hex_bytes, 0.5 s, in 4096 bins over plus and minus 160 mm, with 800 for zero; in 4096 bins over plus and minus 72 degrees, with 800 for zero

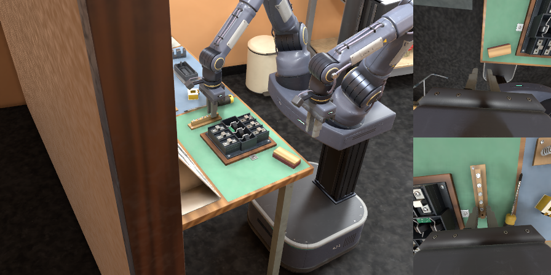R 15 1016 1358, 0 100 0, -48 0 87, 18. L 322 888 1091, 0 100 0, -47 0 88, 20. Base. Camera 1915, 0 64 77, 100 0 0

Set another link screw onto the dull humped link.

8008008007FF7FC7FFFFF800800800800800800D13800800800
